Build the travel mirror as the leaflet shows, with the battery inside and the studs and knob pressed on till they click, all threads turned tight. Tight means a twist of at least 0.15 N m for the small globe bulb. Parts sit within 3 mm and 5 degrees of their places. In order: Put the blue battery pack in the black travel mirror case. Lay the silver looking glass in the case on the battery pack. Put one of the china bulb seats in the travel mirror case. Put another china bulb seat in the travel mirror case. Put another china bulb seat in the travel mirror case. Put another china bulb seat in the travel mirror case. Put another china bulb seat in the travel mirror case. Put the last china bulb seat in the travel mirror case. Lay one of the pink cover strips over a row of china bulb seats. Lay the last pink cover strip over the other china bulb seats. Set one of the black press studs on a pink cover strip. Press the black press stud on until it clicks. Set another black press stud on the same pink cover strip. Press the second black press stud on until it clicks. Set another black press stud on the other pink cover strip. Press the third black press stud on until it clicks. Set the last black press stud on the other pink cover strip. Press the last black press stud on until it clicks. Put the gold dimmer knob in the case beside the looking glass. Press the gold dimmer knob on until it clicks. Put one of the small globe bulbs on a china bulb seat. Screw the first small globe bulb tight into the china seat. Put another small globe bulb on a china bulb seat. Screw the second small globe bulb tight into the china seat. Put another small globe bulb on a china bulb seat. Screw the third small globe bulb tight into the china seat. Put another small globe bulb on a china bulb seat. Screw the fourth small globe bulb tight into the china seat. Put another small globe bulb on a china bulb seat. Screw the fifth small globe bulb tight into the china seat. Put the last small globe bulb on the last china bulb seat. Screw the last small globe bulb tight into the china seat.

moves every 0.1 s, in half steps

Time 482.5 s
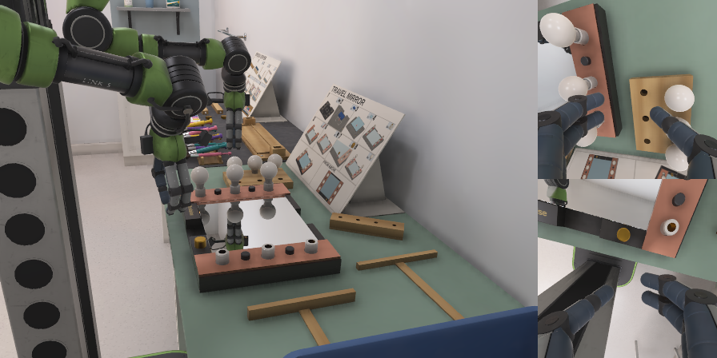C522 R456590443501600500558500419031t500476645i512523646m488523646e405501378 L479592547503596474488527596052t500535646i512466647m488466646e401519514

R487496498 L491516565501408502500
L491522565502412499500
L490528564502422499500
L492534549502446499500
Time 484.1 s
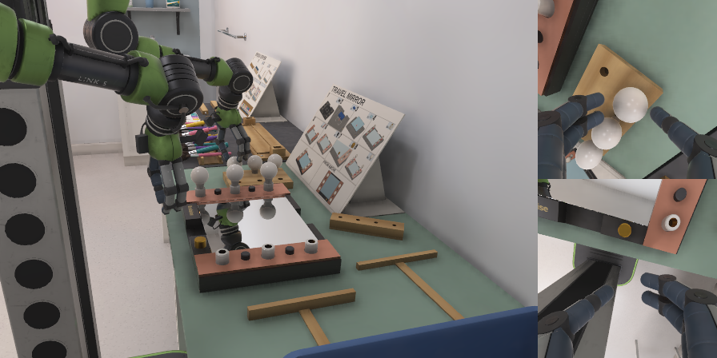C522 R455589442501600500558500419031t500476645i512523646m488523646e405500376 L478609563518597482432526569052t500535646i512466647m488466646e412521516

L500534500
L500520500
hold
hold
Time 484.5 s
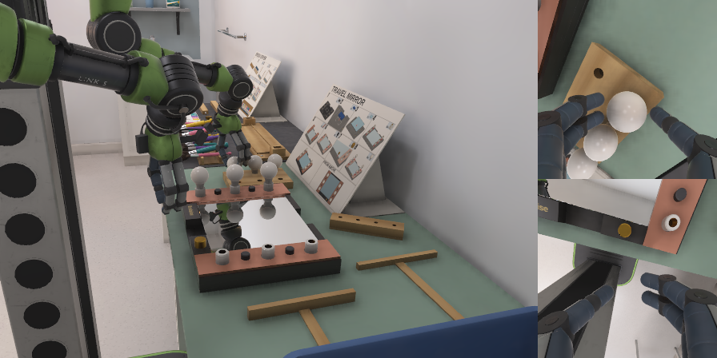C522 R455589442501600500558500419031t500476645i512523646m488523646e405500376 L478612563518597482432526569052t500535646i512466647m488466646e413521517

hold
Lt500496500i500505500m500504500
Lt500495500i500506500m500505500
Lt500495500
Lt500495500i500506500m500505500
Lt500495500i500506500m500505500
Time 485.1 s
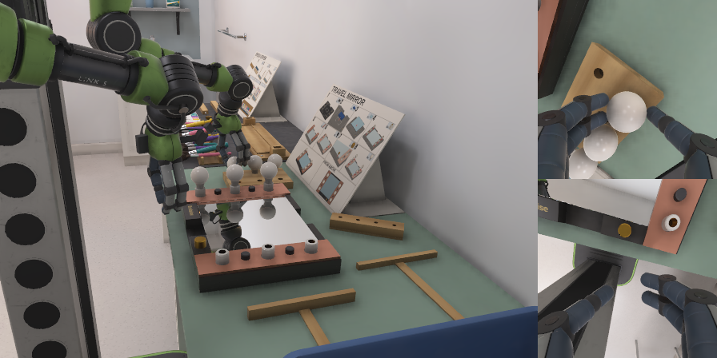C522 R455589442501600500558500419031t500476645i512523646m488523646e405500376 L478612562518597482432526569042t500530646i512471647m488471647e413521517

Lt500499500i500501500m500505500
Lt500498499i500502499m500501500
Lt500494498i500505498m500503499
Lt500490497i500508498m500505499
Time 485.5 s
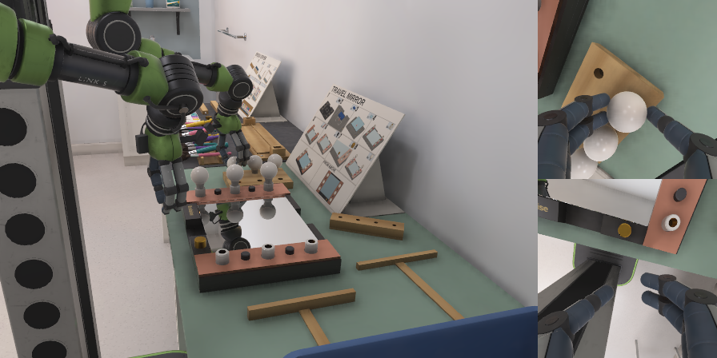C522 R455589442501600500558500419031t500476645i512523646m488523646e405500376 L478612562518597482432526569040t500529646i512472647m488473647e413521517

Lt500489497i500509498m500507498
L500498500
L500492500i500509498m500507498
L500484500
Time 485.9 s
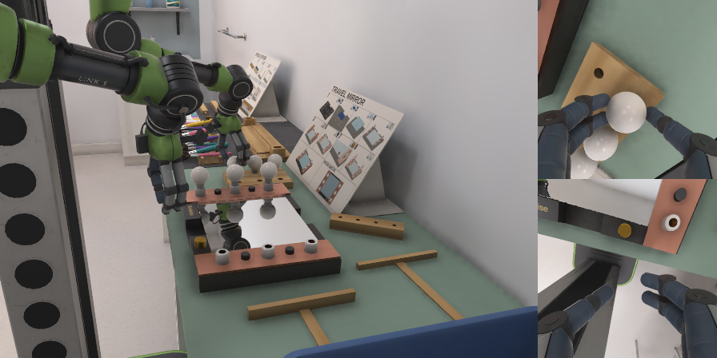C522 R455589442501600500558500419031t500476645i512523646m488523646e405500376 L478612563518597482432526569038t500528645i512472647m488473646e413521517

L498476501
L499466498499500498500
L500450496502496495500
L502432487504492487500
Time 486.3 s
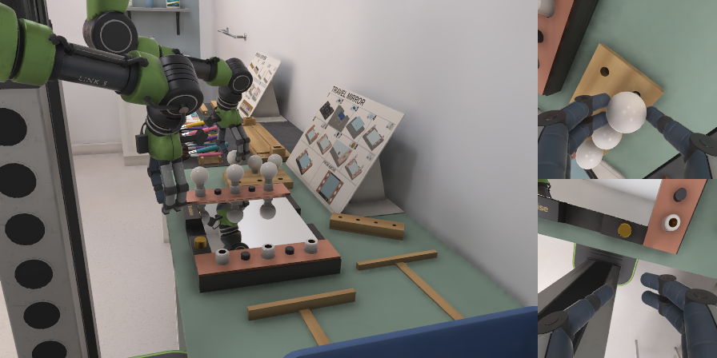C522 R455589442501600500558500419031t500476645i512523646m488523646e405500376 L478608562519597482432526569038t500528645i512472647m488473646e411521515

L505410475508486476500
L511394460509480466500
L519386438506476459500
L528390415498476458500
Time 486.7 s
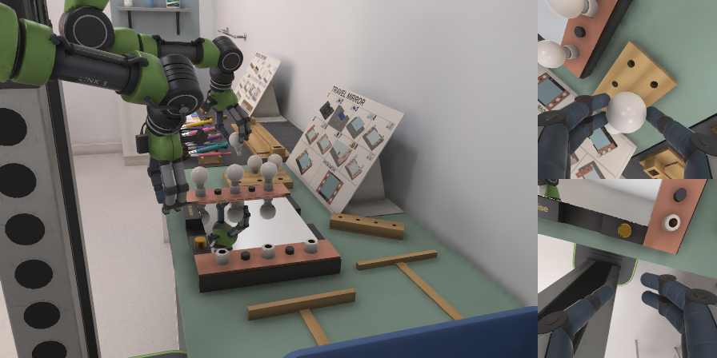C522 R455589442500600500558500419031t500476645i512523646m488523646e405500376 L480590557537592490430535563038t500528645i512473647m488473646e398518509

L539420389490482464500
L549454370483488473500
L555482359476490481500
L559496354472490485500
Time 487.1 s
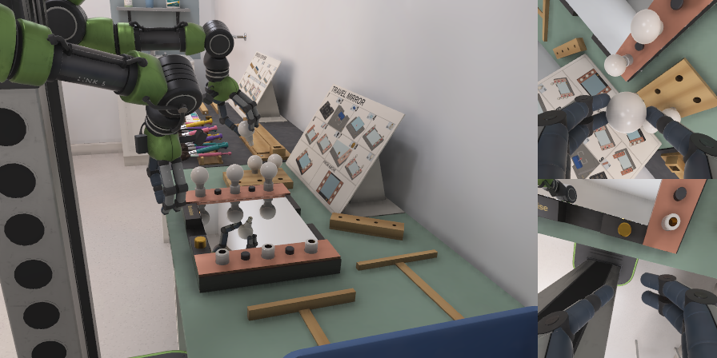C522 R455589442501600500558500419031t500476645i512523646m488523646e405500376 L488579536554584488432551553038t500528645i512473647m488473646e387515514

L560500351469486489500
L559502350469484492500
L559502350470480495500
L559502350471478501500
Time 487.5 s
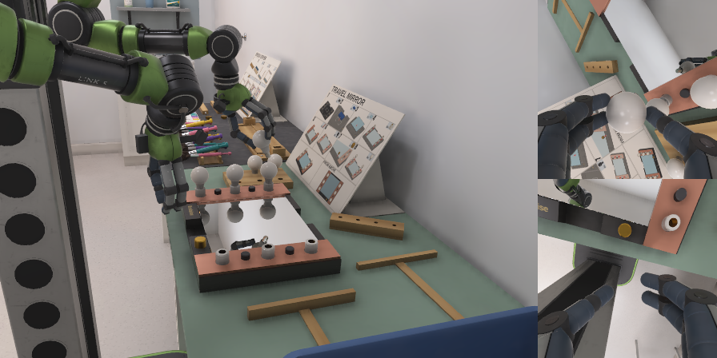C522 R455589442501600500558500419031t500476645i512523646m488523646e405500376 L498579511560578481431562537038t500528645i512473647m488473646e392517525

L561500349471474506500
L560500347473472509500
L560500347475470513500
L560500347479470516500
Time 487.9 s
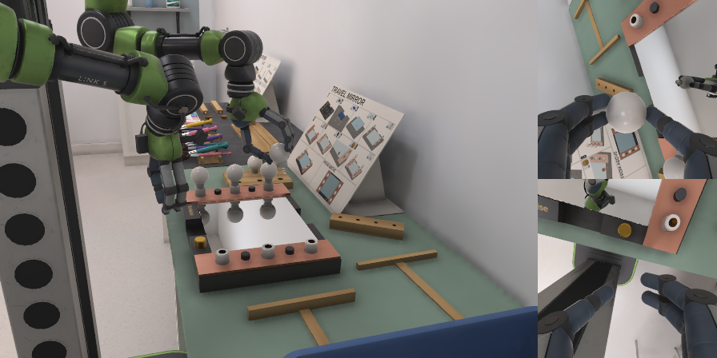C522 R455589442501600500558500419031t500476645i512523646m488523646e405500375 L509579486560577479424563516038t500528645i512473647m488473646e409521526

L561502349482470521500
L560508351488470524500
L556526365496472531500
L547546383506474537500
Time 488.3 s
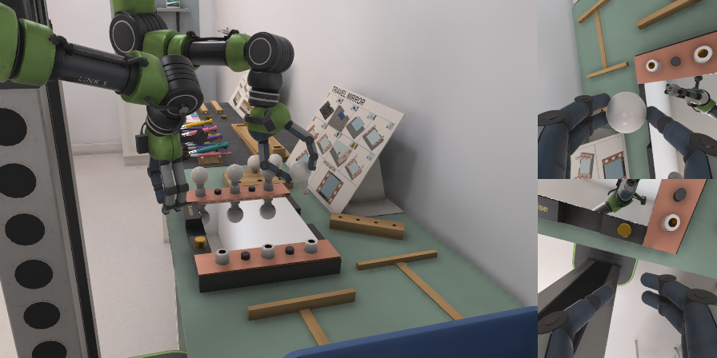C522 R455589442501600500558500419031t500476645i512523646m488523646e405500375 L519581461553583484416554497038t500528645i512473647m488473646e431521516

L537560411514478544500
L527564436521482545500
L516560462519488537500
L507550478514494527500
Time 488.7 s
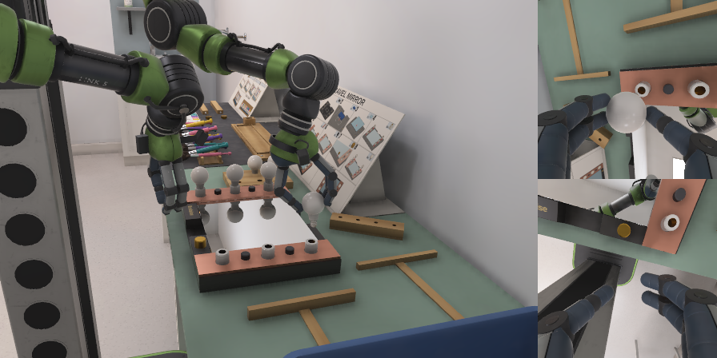C522 R455589442501600500558500419031t500476645i512523646m488523646e405500375 L524592448532595499406532491038t500528645i512473647m488473646e454513499

L501532493507498514500
L497514499504498507500
hold
hold
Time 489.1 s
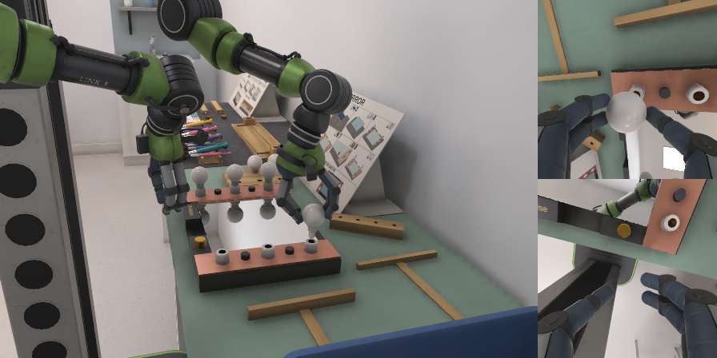C522 R455589442500600500558500419031t500476645i512523646m488523646e406500375 L524596447526597503404526490038t500528645i512473647m488473646e460508494

hold
hold
hold
L499502503
L500504504
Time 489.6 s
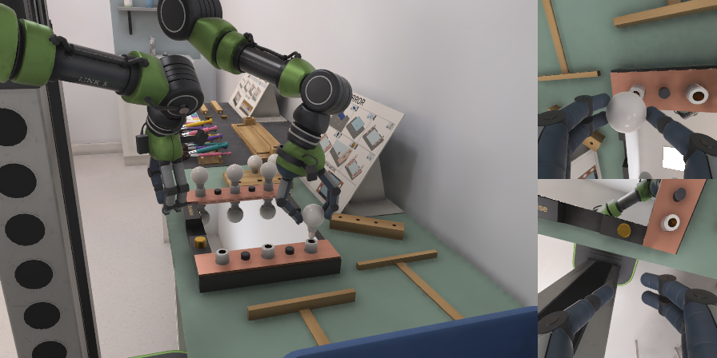C522 R455589442500600500558500419031t500476645i512523646m488523646e405500376 L524596447526597503404526490038t500528645i512473647m488473646e460508494

L500508504
L499510503
L498512501
L498512501
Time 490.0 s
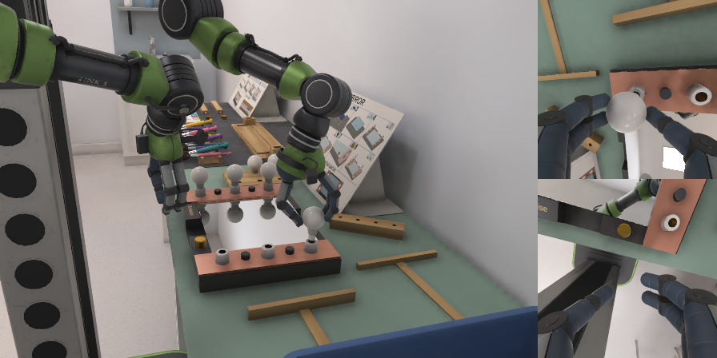C522 R455589442500600500558500419031t500476645i512523646m488523646e405500375 L524598448525597503404526490038t500528645i512473647m488473646e461508494

L498512501
L498512501
L498512501
L498510501
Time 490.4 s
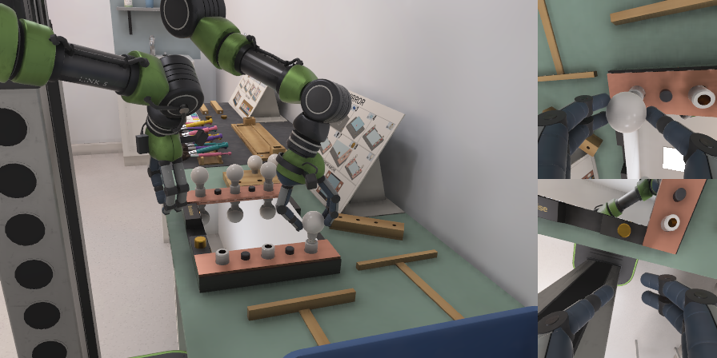C522 R455589442500600500558500419031t500476645i512523646m488523646e405500375 L524601448526597503404526490038t500528645i512473647m488473646e462507493

hold
hold
hold
L497500504500522500500t500489498i500510498m500509498
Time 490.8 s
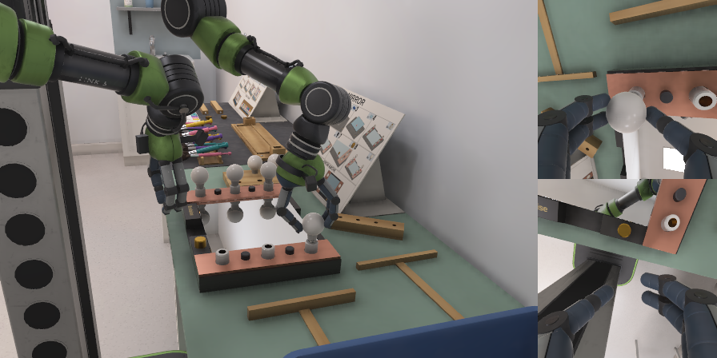C522 R455589442500600500558500419031t500476645i512523646m488523646e405500376 L525601448526597503404526490038t500528645i512473647m488473646e463506492

L497500504500548500500t500488497i500511497m500510497
L498500505500582500500i500512497
L498500505500608500500
L501500506500628500500t500487497
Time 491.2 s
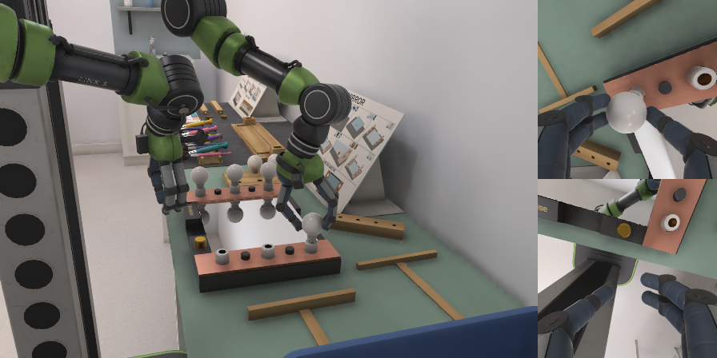C522 R455589442500600500558500419031t500476645i512523646m488523646e405500376 L525601448525597492408526528037t500528645i512473646m488474646e463506492

L501500506500638500500
L502500504500642500500
L502500504502642499500
L502500504502642499500
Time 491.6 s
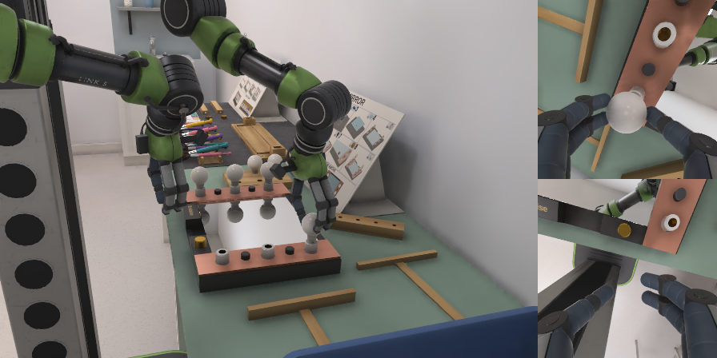C522 R455589442500600500558500419031t500476645i512523646m488523646e405500376 L525602448511596476458526587037t500528645i512473646m488474646e463506492

L501500502501642497500
L501500502501642497500
L501500502501642497500
L502500499502644499500
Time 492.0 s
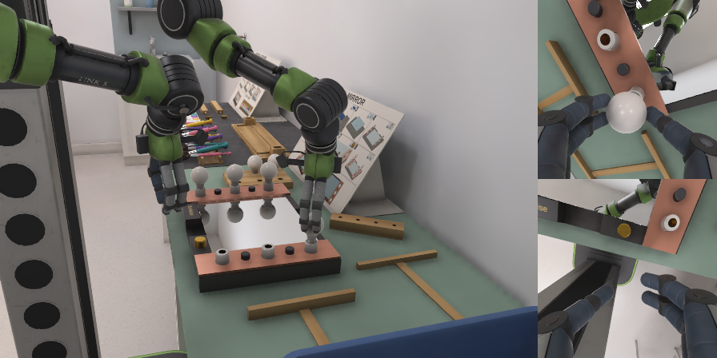C522 R455589442500600500558500419031t500476645i512523646m488523646e405500376 L525602448490596475536526589037t500528645i512473646m488474646e460508493

L502500499500644500500
L501500497499642498500
L499500498499642498500
L499500498499638498500
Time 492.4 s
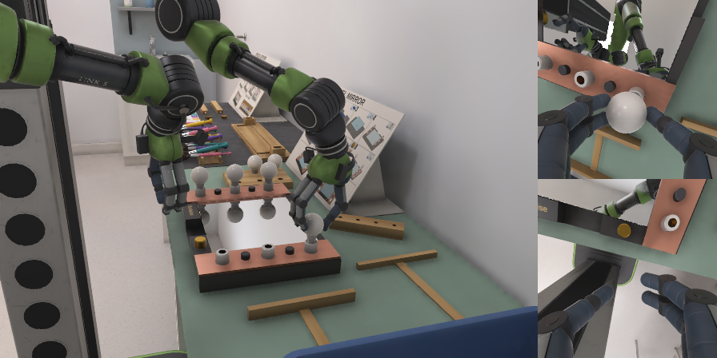C522 R455589442500600500558500419031t500476645i512523646m488523646e405500376 L525602448475596491591526532037t500528645i512473646m488474646e459509494

L499500498499632498500
L499500498499612498500
L499500498499586498500
L498500501497552499500
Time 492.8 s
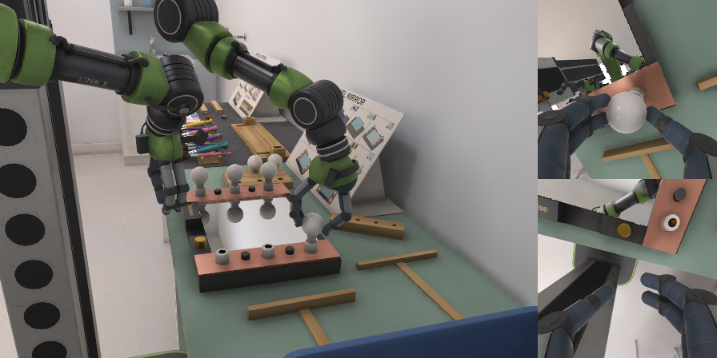C522 R455589442500600500558500419031t500476645i512523646m488523646e405500375 L525602447476597509591526467037t500528645i512473646m488474646e458509495

L498500501497526499500
hold
hold
hold
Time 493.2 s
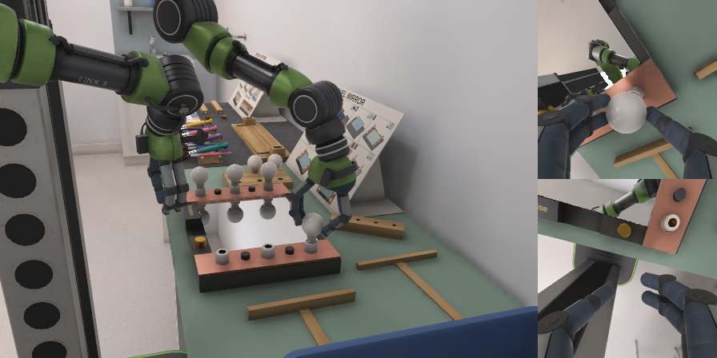C522 R455589442500600500558500419031t500476645i512523646m488523646e405500375 L525602447477597511587525457037t500528645i512473646m488474646e458510495

L499498503500494500500t500491498i500509498m500507499
L499496503500486500500t500497500i500503500m500502500
L500496504500474500500t500501500i500499500m500499500
L500498504500458500500t500502500i500498500m500498500
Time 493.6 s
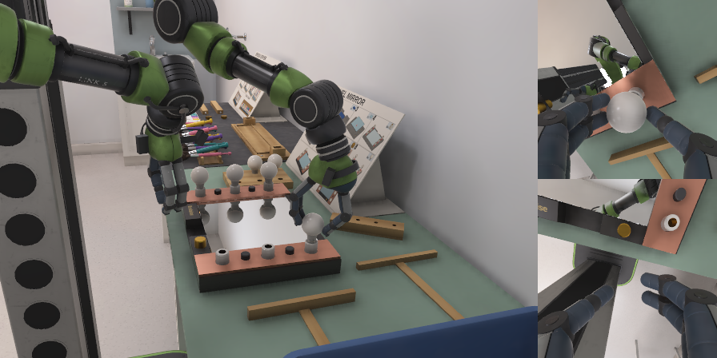C522 R455589442500600500558500419031t500476645i512523646m488523646e405500376 L526601448476597509590526465040t500529646i512472647m488472646e458510495

L500498504500432500500t500503500i500497500m500497500
L498498505500408500500i500497500
L498498505500384500500
L497500506502370499500
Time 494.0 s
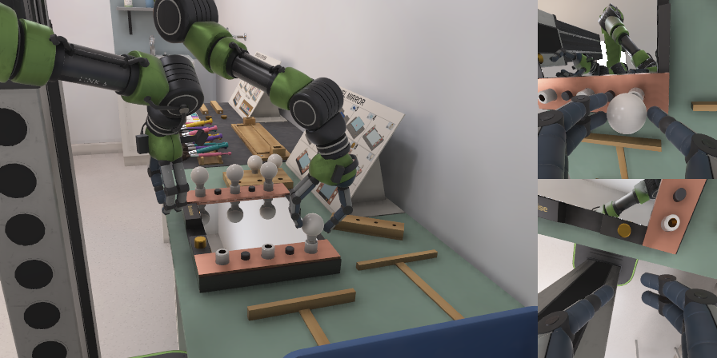C522 R455589442500600500558500419031t500476645i512523646m488523646e405500375 L525601448474596494595526518045t500531646i512469647m488470646e458510495

L497498506502362499500t500501500m500499500
L497498506502358499500
L497498504502358499500t500501500
L497498504502358499500m500499500
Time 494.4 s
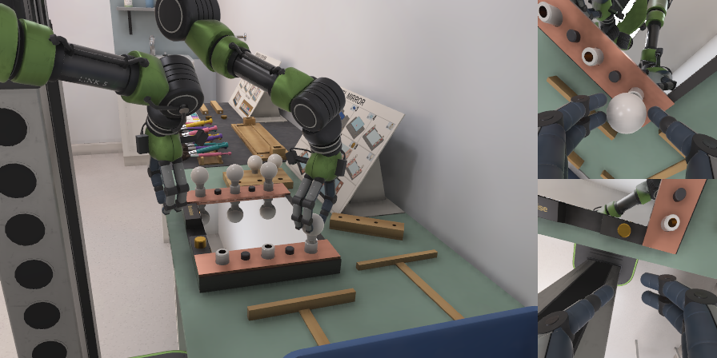C522 R455589442500600500558500419031t500476645i512523646m488523646e405500376 L525601448484597479559526576046t500532646i512469647m488469646e459508493

L495498503502358499500
L493498504500358500500
L492500502500358500500
L494498501501358502500
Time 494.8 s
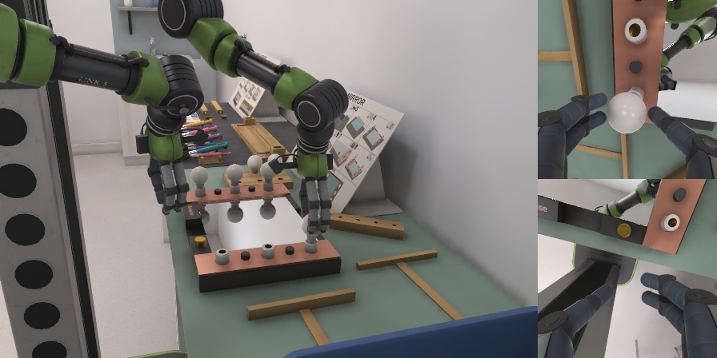C522 R455589442500600500558500419031t500476645i512523646m488523646e405500375 L525602448508597475473526593047t500532646i512469647m488469646e461507492

L496498500501358502500
L496498500501358502500
L495500498501358502500
L496498497500358500500
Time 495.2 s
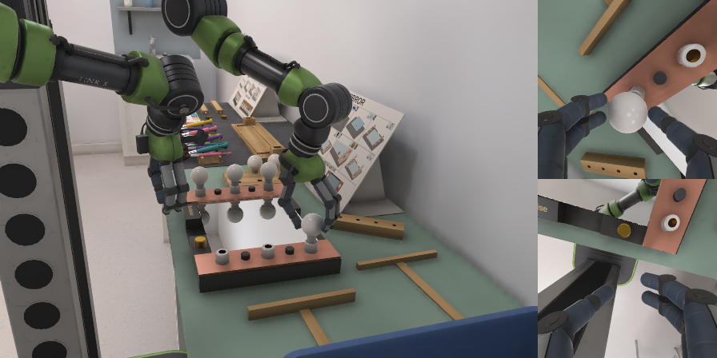C522 R455589442500600500558500419031t500476645i512523646m488523646e405500375 L525602448523597490413526542047t500532646i512469647m488469646e463506491

L496498497500358500500
L496498497500356500500
L498498496498356501500
L499500498498360501500
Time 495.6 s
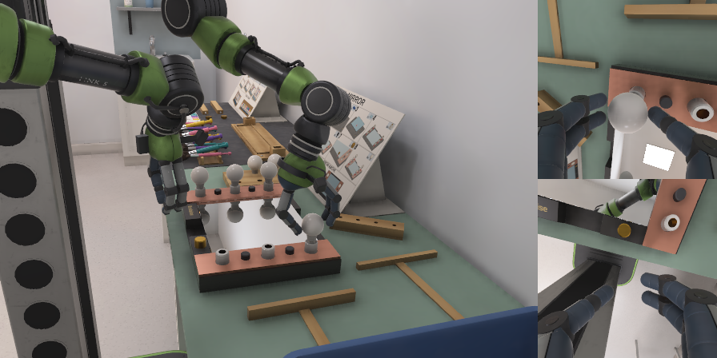C522 R455589442500600500558500419031t500476645i512523646m488523646e405500375 L525601447524597511411526462047t500532646i512469647m488469646e463506492

L499500498498372501500
L499500498498392501500
L499498498498428501500
L500498500499464498500
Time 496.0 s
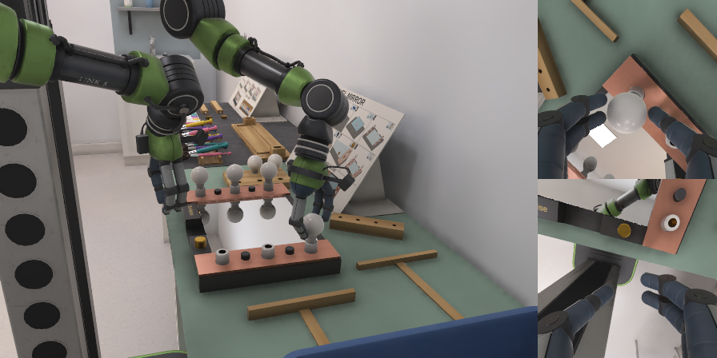C522 R455589442500600500558500419031t500476645i512523646m488523646e405500375 L525601447513597522446525419047t500532646i512469647m488469646e462507494

hold
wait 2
L496498502500500500500
hold
Lt500495500i500505500m500504500
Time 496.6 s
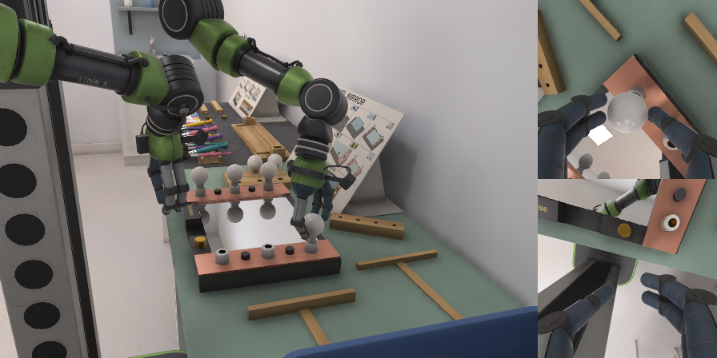C522 R455589442500600500558500419031t500476645i512523646m488523646e405500375 L525601447513597522449526418047t500532646i512469647m488469646e461508494

L498500501
Lt500495500i500505500m500504500
Lt500500499i500501500m500504501
Lt500499499m500500501
Lt500494499i500505499m500503500
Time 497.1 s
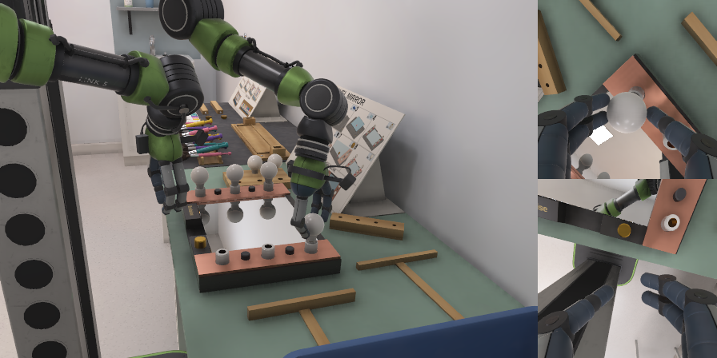C522 R455589442500600500558500419031t500476645i512523646m488523646e405500375 L525601447513597522449526418041t500530645i512472647m488472647e461508494

Lt500488498i500509498m500506498
Lt500485496i500511497m500510497
L496498502500512500500t500487496i500511497
L496498502500534500500t500487496i500512497m500510497
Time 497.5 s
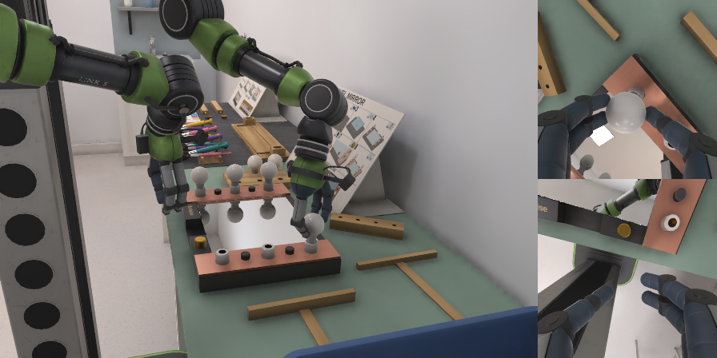C522 R455589442500600500558500419031t500476645i512523646m488523646e405500375 L525602447514597522446526420037t500527645i512473647m488473647e461508494

L495498503500564500500
L496498505500596500500
L496498505500620500500
L497498506500636500500
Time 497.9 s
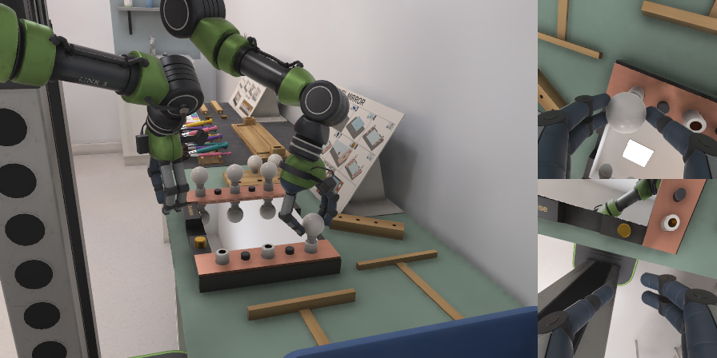C522 R455589442500600500558500419031t500476645i512523646m488523646e405500375 L524602447524597511412526461037t500527645i512473647m488473646e462507493

L497498506500642500500
L497498508501644502500
L499498507501644502500
L501498506501644502500
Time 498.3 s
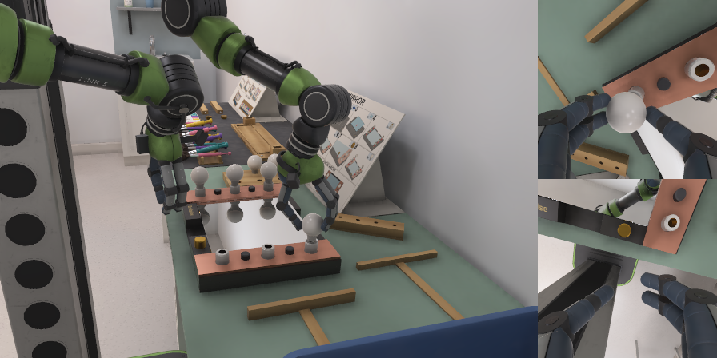C522 R455589442500600500558500419031t500476645i512523646m488523646e405500375 L525602448523597489412526541037t500527645i512473647m488473646e463506492

L501498506500644500500
L502498504500644500500
L502498504502644499500
L501498502502644499500
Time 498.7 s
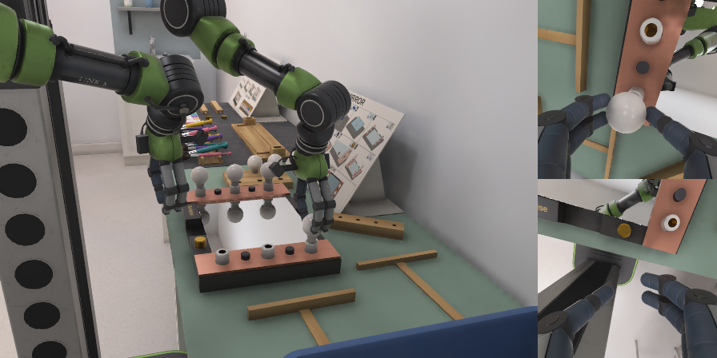C522 R455589442500600500558500419031t500476645i512523646m488523646e405500375 L525602448507597475473526593037t500527645i512473647m488473646e463506492

L503498501502644499500
L503498501502644499500
L503498501499644498500
L502498499499644498500
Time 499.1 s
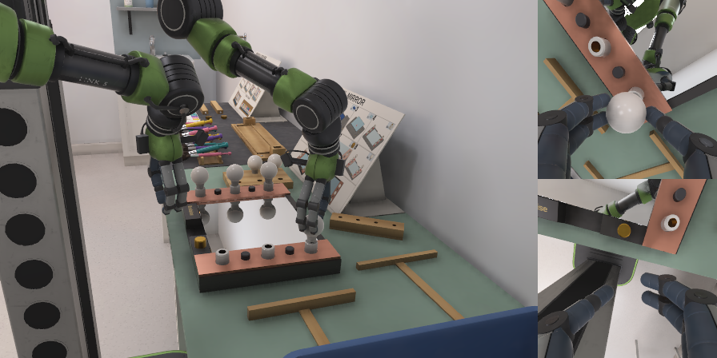C522 R455589442500600500558500419031t500476645i512523646m488523646e405500376 L525602448486596478552526582037t500527645i512473647m488473646e461507492

L502498499499644498500
L501498497499646498500
L499498498499644498500
L498498496499640498500
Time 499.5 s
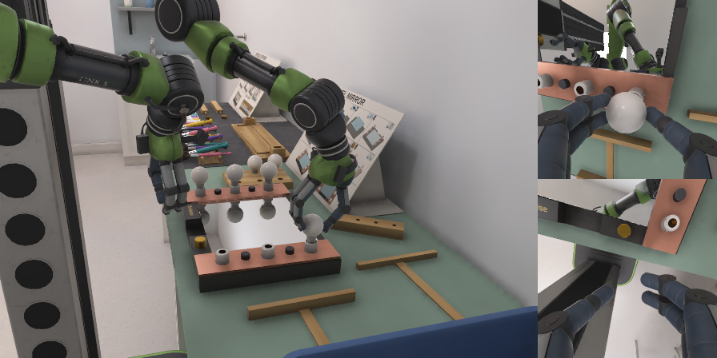C522 R455589442500600500558500419031t500476645i512523646m488523646e405500376 L525602448474596496595527515037t500527645i512473647m488473646e459509494

L499498498499624498500
L499498498499602498500
L500498500499570498500
L498498501499538498500
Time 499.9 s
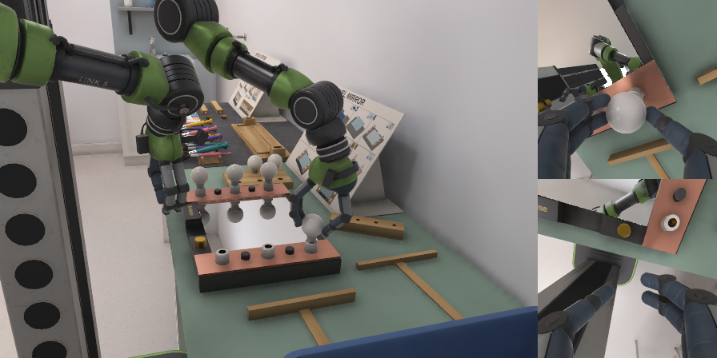C522 R455589442500600500558500419031t500476645i512523646m488523646e405500375 L526602447476597510588526461037t500527645i512473647m488473646e458509495

hold
hold
hold
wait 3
L497496504
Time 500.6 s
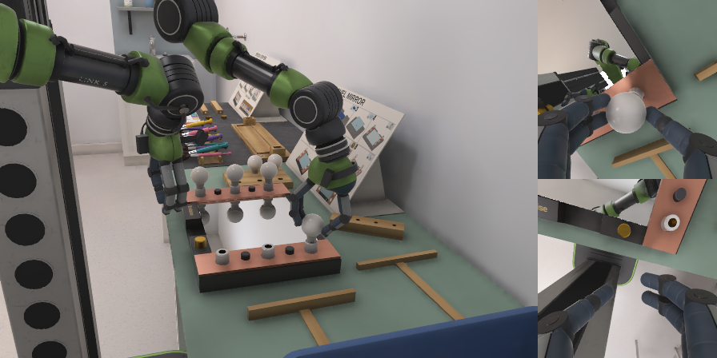C522 R455589442500600500558500419031t500476645i512523646m488523646e405500375 L525602447477597511587525458037t500527645i512473647m488473646e458510495

hold
hold
hold
L498496501500496500500t500490498i500509498m500508498
L500496500500488500500t500497499i500503499m500503499
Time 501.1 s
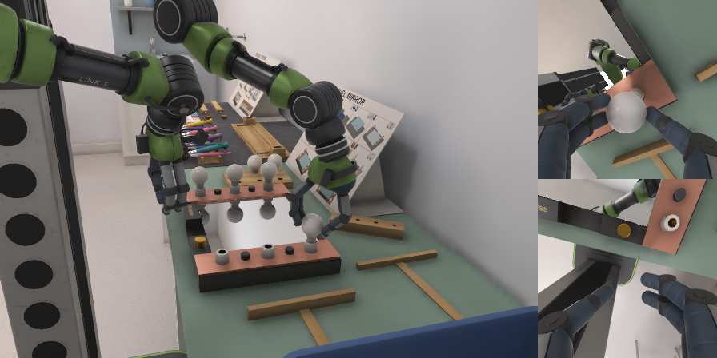C522 R455589442500600500558500419031t500476645i512523646m488523646e406500375 L525602448477597511587525458037t500527645i512473647m488473646e458510495

L500496500500474500500t500501500i500499500m500499500
L499496503500458500500t500502500i500498500m500498500
L497498504500432500500t500503500i500496500m500497500
L498498505500406500500m500497500
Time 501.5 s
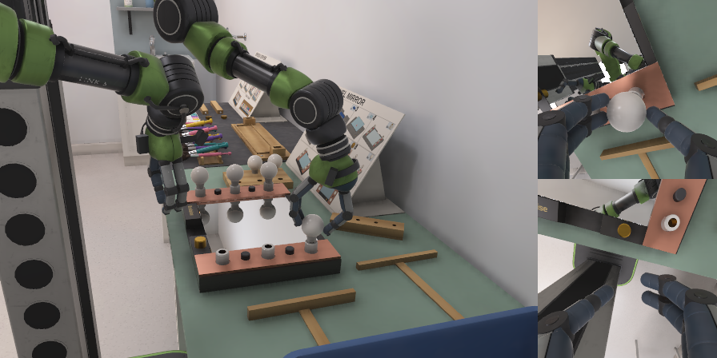C522 R455589442500600500558500419031t500476645i512523646m488523646e406500375 L526602448475597505594526479042t500530645i512471647m488471646e458510495

L497500506500382500500
L498498505500368500500
L497498506500360500500
L498498505502356499500
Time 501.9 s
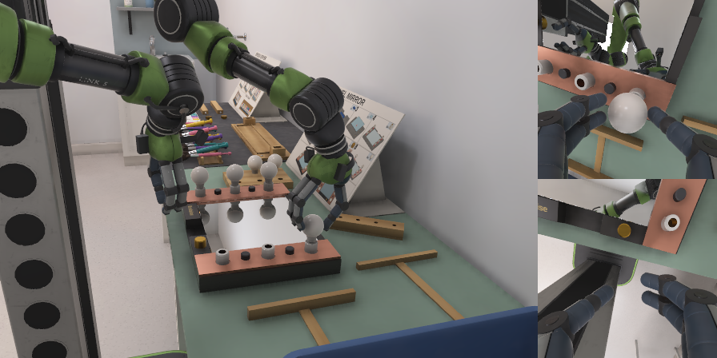C522 R455589442500600500558500419031t500476645i512523646m488523646e405500376 L525602448477596486584527547046t500532645i512469647m488469646e459509494

L496498505502356499500
L496498505502356499500
L493498504501356502500t500501500
L495498503501356502500
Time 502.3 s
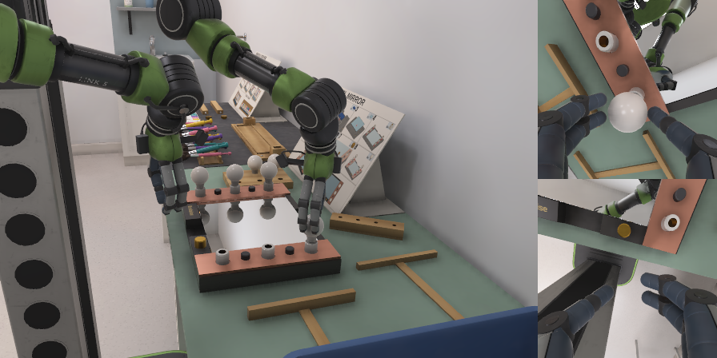C522 R455589442500600500558500419031t500476645i512523646m488523646e405500376 L525602448495596474520526594046t500532645i512468647m488469646e460508493

L494500501501356502500
L496498500501356502500
L494498501501356502500
L493498499501356502500
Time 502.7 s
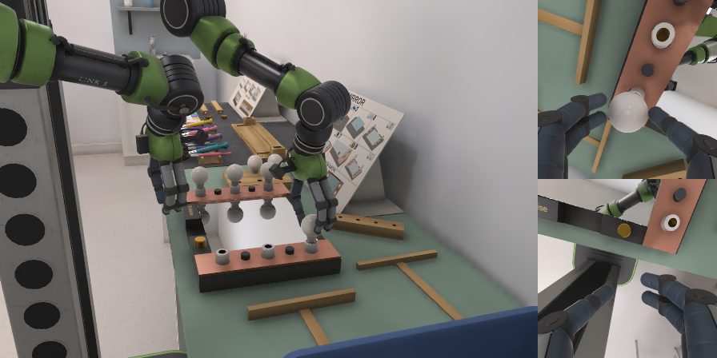C522 R455589442500600500558500419031t500476645i512523646m488523646e405500375 L525602448516597479442526577047t500533645i512468647m488469646e463506492

L495498498501356502500
L496498497501356502500
L498498496500356500500
L498500496498356501500
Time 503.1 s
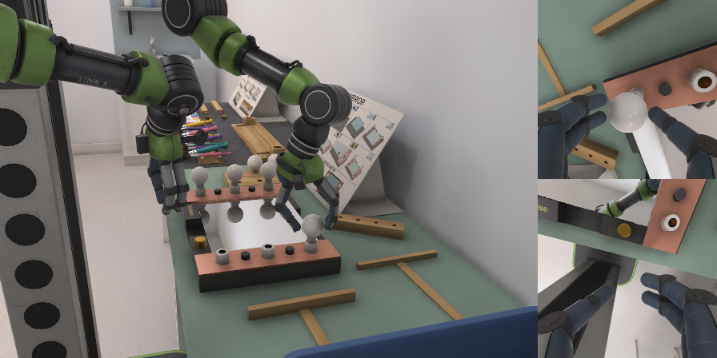C522 R455589442500600500558500419031t500476645i512523646m488523646e405500375 L525601447526597499404526507047t500533645i512468647m488469646e463506492

L499500498498356501500
L499500498498358501500
L499498498498370501500
L499498498498390501500
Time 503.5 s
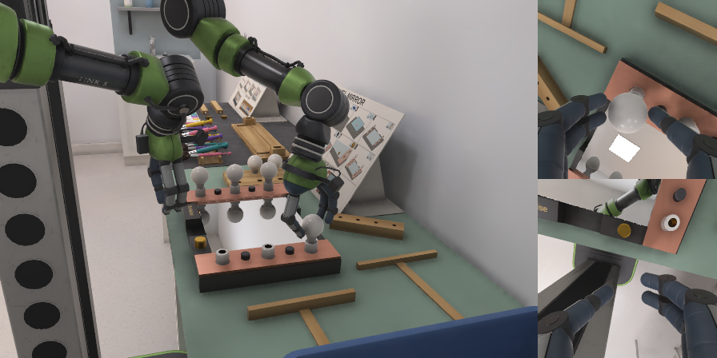C522 R455589442500600500558500419031t500476645i512523646m488523646e405500375 L525602447518597518430526433047t500533645i512468647m488469646e462507493

L500498500498428501500
hold
L496500502500488500500
hold
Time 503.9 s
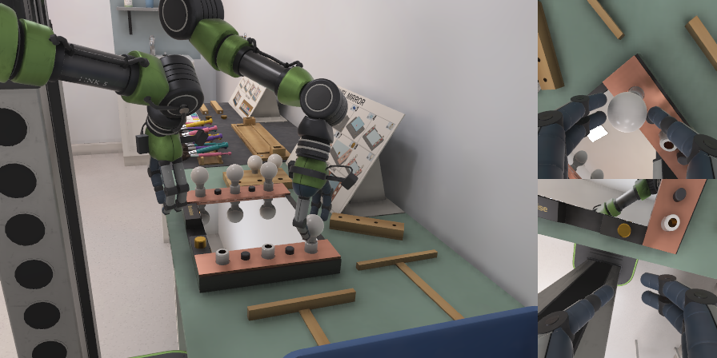C522 R455589442500600500558500419031t500476645i512523646m488523646e405500375 L525602447511597522454525415047t500533645i512468647m488469646e461508494

hold
hold
Lt500496500i500505500m500505500
hold
Lt500496500i500505500
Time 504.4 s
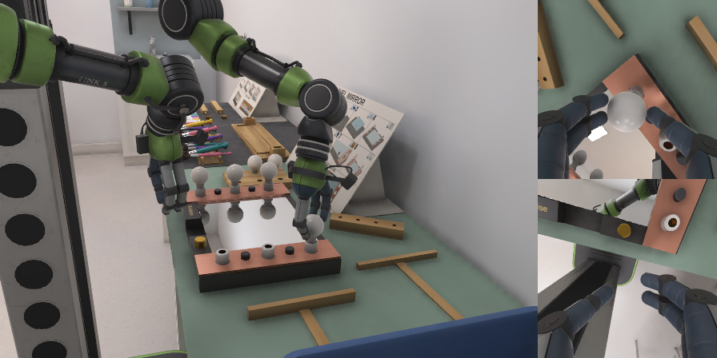C522 R455589442500600500558500419031t500476645i512523646m488523646e405500375 L525602447511597522454525415041t500530645i512472647m488472647e461508494

Lt500499500i500505500m500505500
Lt500497499i500503499m500502499
Lt500491498i500507498m500506498
Lt500485496i500510497m500510497
Lt500485496i500511497m500511498
L498498501499512498500t500485496i500512497
